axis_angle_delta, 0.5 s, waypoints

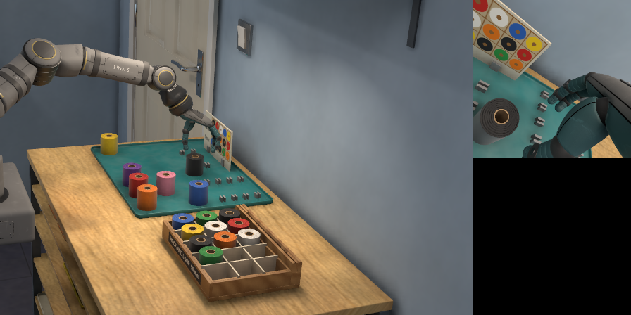R 647 186 95, 1 1 -100, 95 -31 1, 58, tips 12 4 104, 18 75 105, 3 75 105. Base. Camera -61 -1634 803, 38 85 -35, 92 -39 7

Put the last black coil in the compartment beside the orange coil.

position: 0.4 3.9 -1.6; rotation: -0.28 0.22 0.93 3.2; gripper: 5.8; thumb: 0.0 0.0 0.0; index: 0.0 0.0 0.0; middle: 0.0 0.0 0.0
base: 0.0 0.0 0.0
